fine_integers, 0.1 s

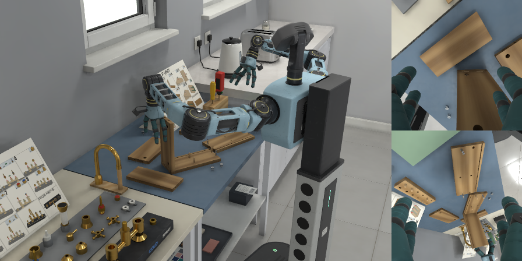R 466 -220 1073, -3 56 -83, -95 25 20, 112, tips 19 -66 131, 19 66 131, -19 66 132, -19 -66 132. L 432 425 1032, -1 0 -100, 93 -37 -1, 104, tips 19 60 131, 19 -60 131, -19 -60 131, -19 60 131. Base. Camera -828 1604 1869, 60 -68 -43, -75 -66 0
46566,-21990,107302,-16103,22077,6976,11170,1882,-6611,13149,1857,6626,13145,-1857,6573,13157,-1857,-6563,13173,43161,42451,103190,-25996,-17529,61,10406,1899,6003,13135,1857,-6023,13086,-1857,-5957,13105,-1857,6005,13118,0,0,0

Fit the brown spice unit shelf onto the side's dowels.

46582,-22002,107289,-16097,22069,6989,11170,1881,-6605,13153,1857,6616,13152,-1857,6564,13164,-1857,-6507,13186,43108,43125,99125,-28718,-12780,42,10427,1894,6001,13139,1857,-6051,13117,-1857,-5967,13128,-1857,6042,13107,17,-6,1
